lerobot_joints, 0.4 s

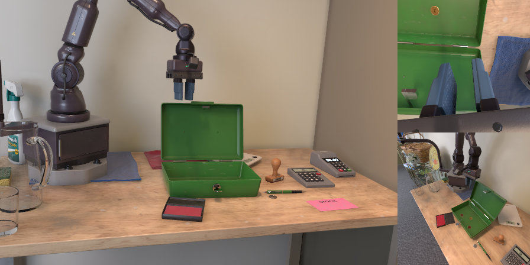R joints -38 12 -7 113 -6 54 61, 313 173 274, 8 -7 -99, -45 -89 3, 22. Camera 1131 -852 466, -58 78 -22, 80 60 5
{"j1.pos": -38.0, "j2.pos": 12.1, "j3.pos": -6.8, "j4.pos": 112.5, "j5.pos": -5.6, "j6.pos": 53.9, "j7.pos": 61.2, "grip.pos": 23}

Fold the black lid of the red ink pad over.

{"j1.pos": -31.8, "j2.pos": 20.5, "j3.pos": -12.3, "j4.pos": 117.8, "j5.pos": -6.3, "j6.pos": 38.8, "j7.pos": 64.7, "grip.pos": 23}
